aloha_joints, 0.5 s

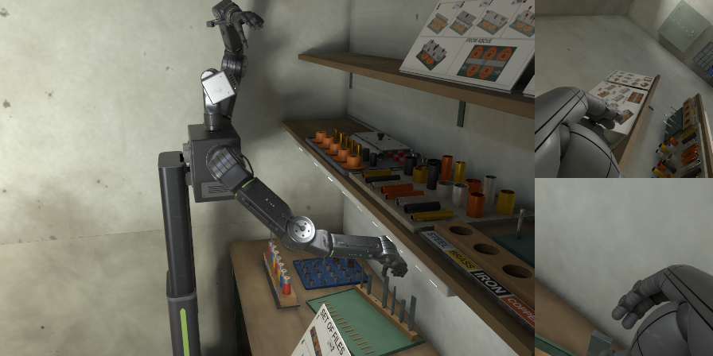R joints 40 33 -33 49 81 -50 -20, 620 -289 978, -10 40 -91, 98 20 -2, 28, tips 13 19 105, 19 59 105, 5 59 106, -8 34 55, -18 32 50. L joints 157 21 -63 81 124 -65 25, 181 -84 1789, 30 -53 -80, -18 79 -59, 81, tips 13 10 103, 18 -89 104, 3 -90 105, -11 -90 102, -24 -88 86. Torso joints 939. Base. Camera -72 -1580 1816, 19 93 -32, 98 -20 -2
[2.734, 0.371, -1.094, 1.413, 2.170, -1.126, 0.433, 1.00, 0.013, 0.010, 0.103, 0.018, -0.089, 0.104, 0.003, -0.090, 0.105, -0.011, -0.090, 0.102, -0.024, -0.088, 0.086, 0.700, 0.577, -0.580, 0.855, 1.405, -0.877, -0.341, 0.34, 0.013, 0.019, 0.105, 0.019, 0.059, 0.105, 0.005, 0.059, 0.106, -0.008, 0.034, 0.055, -0.018, 0.032, 0.050, 0.939, 0.000, 0.000, 0.000]

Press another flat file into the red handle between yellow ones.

[2.733, 0.372, -1.094, 1.413, 2.170, -1.126, 0.432, 1.00, 0.013, 0.010, 0.103, 0.018, -0.089, 0.104, 0.003, -0.090, 0.105, -0.011, -0.090, 0.102, -0.024, -0.088, 0.086, 0.690, 0.514, -0.566, 0.752, 1.422, -0.826, -0.440, 0.19, 0.013, 0.025, 0.105, 0.019, 0.053, 0.105, 0.005, 0.052, 0.106, -0.008, 0.034, 0.056, -0.018, 0.032, 0.050, 0.939, 0.000, 0.000, 0.000]
